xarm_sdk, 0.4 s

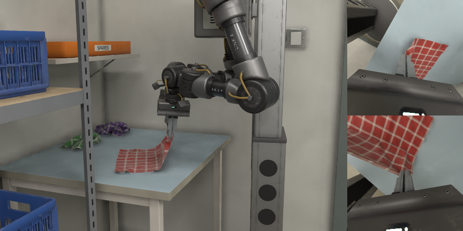R 289 -120 914, 16 10 -98, 81 -59 7, 2. L 220 131 914, 11 -12 -99, 96 28 7, 2. Base. Camera -79 1489 1236, 21 -96 -18, -98 -21 -1
right.set_servo_cartesian([288.8, -119.7, 914.2, 175.7, -10.0, 54.7])
right.set_gripper_position(17)
left.set_servo_cartesian([220.0, 130.6, 914.2, 175.8, 8.6, 105.5])
left.set_gripper_position(14)
base.move(0.0, 0.0, 0.0)

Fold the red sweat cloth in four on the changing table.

right.set_servo_cartesian([285.5, -122.4, 910.5, 175.7, -9.2, 54.9])
right.set_gripper_position(23)
left.set_servo_cartesian([216.1, 130.9, 911.3, 176.7, 8.1, 105.6])
left.set_gripper_position(22)
